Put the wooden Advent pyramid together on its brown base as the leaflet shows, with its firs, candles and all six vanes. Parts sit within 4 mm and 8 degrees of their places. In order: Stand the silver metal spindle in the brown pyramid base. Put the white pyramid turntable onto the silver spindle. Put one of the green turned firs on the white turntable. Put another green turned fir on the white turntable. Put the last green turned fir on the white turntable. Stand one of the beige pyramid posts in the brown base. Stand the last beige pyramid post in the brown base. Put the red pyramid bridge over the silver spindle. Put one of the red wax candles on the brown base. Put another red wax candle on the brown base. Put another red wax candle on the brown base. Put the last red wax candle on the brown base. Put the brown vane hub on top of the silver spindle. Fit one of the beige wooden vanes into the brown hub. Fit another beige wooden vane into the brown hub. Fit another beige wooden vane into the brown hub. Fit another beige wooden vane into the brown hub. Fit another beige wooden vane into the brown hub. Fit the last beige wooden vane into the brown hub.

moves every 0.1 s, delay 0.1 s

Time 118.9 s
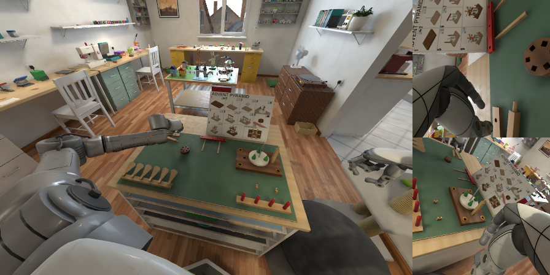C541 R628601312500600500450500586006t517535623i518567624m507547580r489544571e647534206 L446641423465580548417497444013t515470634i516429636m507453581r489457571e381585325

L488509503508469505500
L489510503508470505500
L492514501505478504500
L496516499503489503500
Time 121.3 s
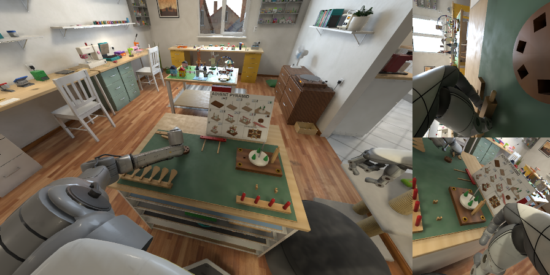C541 R628601312500600500450500586006t517535623i518567624m507547580r489544571e646534206 L438655424436570531459503409005t516466635i517437636m507453580r489457571e398608324

Lt501490497i501508497
L500495499t501490497i501507498m500500497r500500497
L500489499t501491498m500500497r500500497
L500485499t500491498m500500497r500500497
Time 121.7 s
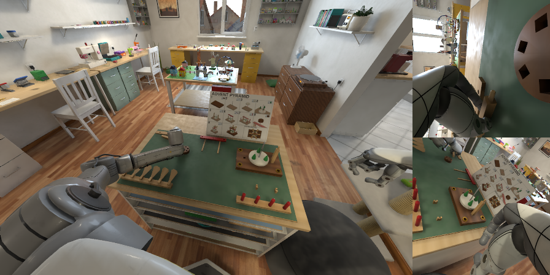C541 R628601312500600500450500586006t517535623i518567624m507547580r489544571e646534206 L438654424436571531459502409004t516465634i517437636m507453576r489457567e398607324

L499484499
L499488499t500492498m500500497r500499497
hold
Lt500492498m500500497r500499498
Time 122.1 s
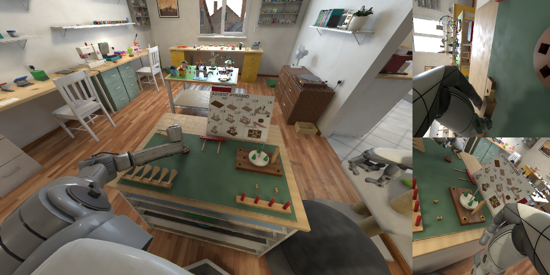C541 R628601312500600500450500586006t517535623i518567624m507547580r489544571e646534206 L438649424436571531459503409004t516465634i517437636m507453573r489456564e397605325

L500499499t500492498m500500497r500499498
hold
L502495498500500499500
L506489497
L517483493499499496500
